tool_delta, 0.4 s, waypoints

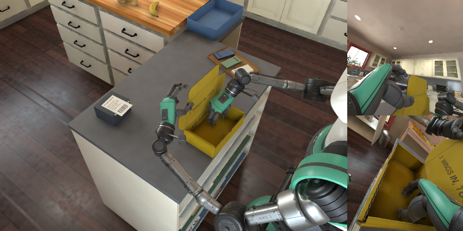R 197 993 829, -4 100 5, -81 -1 -59, 39, tips 15 20 124, 24 74 125, 6 74 126, -10 40 66, -22 39 59. L 48 765 749, 66 15 73, 39 76 -51, 56, tips 15 -12 125, 24 -82 125, 6 -83 125, -10 -40 66, -22 -39 59. Base. Camera 1871, 0 76 65, 100 0 0

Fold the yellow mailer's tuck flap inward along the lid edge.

R500497516500500499510t498494500i501509501m500500500r500500500l501500500 L492505524501495522499t500499500i500500500m500501500r500500500l500500500 B500499500
